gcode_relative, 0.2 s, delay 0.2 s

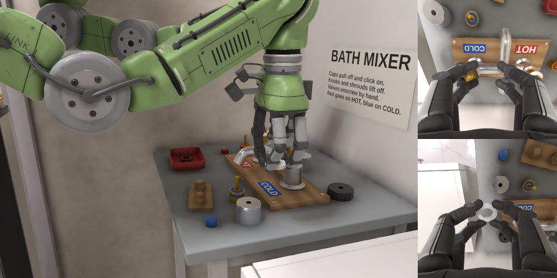R 420 -162 132, -1 0 -100, 0 100 0, 13, tips 20 -14 146, 18 15 146, -18 11 145, -18 -10 145. L 490 -2 137, -1 1 -100, 0 100 1, 30, tips 19 23 147, 18 -23 146, -18 -24 146, -18 24 147. Base. Camera 178 -641 341, 24 92 -30, 97 -25 -2

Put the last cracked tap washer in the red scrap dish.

T1 G91 G1 X0.1 Y-0.3 Z-0.1 A0.0 B0.0 C0.0 S0.0
T2 G91 G1 X5.6 Y-7.3 Z-3.0 A0.0 B0.0 C0.0 S30.7
